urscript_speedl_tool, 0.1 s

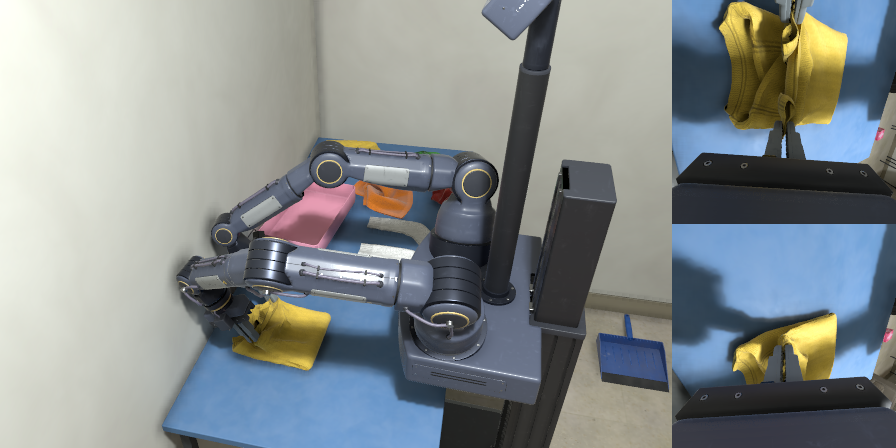R -206 1095 1135, 43 88 -19, 85 -47 -23, 4. L -241 1094 999, 47 88 -4, 85 -47 -24, 5. Base. Camera 1159, -2 60 80, 100 3 0

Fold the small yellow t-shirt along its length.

speedl(in_tool([-0.005, 0.005, -0.001, -0.03, -0.01, 0.00]), a=5) # right
rq_move(252) # right
speedl(in_tool([0.002, 0.003, 0.006, 0.00, 0.00, 0.00]), a=5) # left
rq_move(239) # left
set_base([0.000, 0.000, 0.00])
